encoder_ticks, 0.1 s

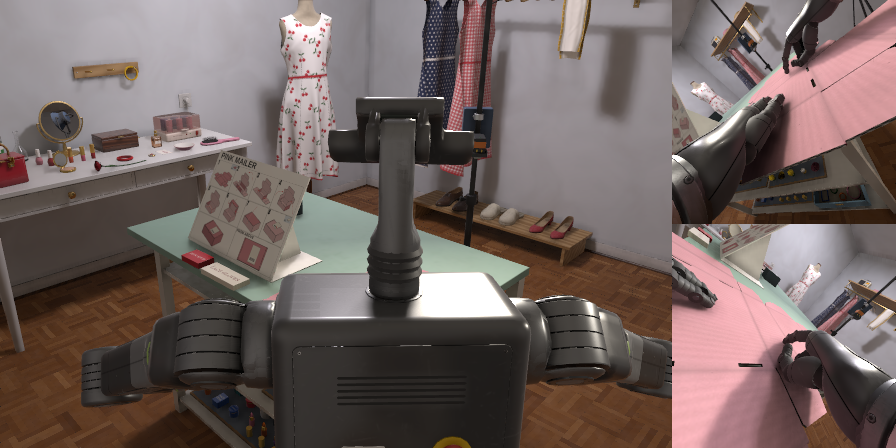R joints 49 49 -70 116 0 -52 71, 527 -146 786, 42 11 -90, 88 20 43, 0, tips 31 77 95, 28 109 121, 5 40 64, -10 38 59, -22 37 54. L joints 49 45 -81 121 -3 -48 65, 443 51 753, 34 -19 -92, -77 50 -39, 29, tips 55 -104 75, 27 -144 97, 4 -151 104, -16 -143 99, -40 -123 85. Torso joints 228. Base. Camera -577 80 1516, 93 -2 -37, -2 -100 0
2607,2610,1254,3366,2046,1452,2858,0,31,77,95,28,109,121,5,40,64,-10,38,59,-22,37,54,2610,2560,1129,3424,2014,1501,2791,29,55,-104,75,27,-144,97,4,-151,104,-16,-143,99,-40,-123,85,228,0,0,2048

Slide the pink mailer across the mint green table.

2587,2586,1247,3375,2017,1424,2863,0,33,71,100,28,109,122,5,40,64,-10,38,59,-22,37,54,2594,2590,1128,3442,2014,1506,2796,14,55,-104,75,26,-144,96,2,-141,114,-16,-142,100,-40,-123,85,227,0,0,2048
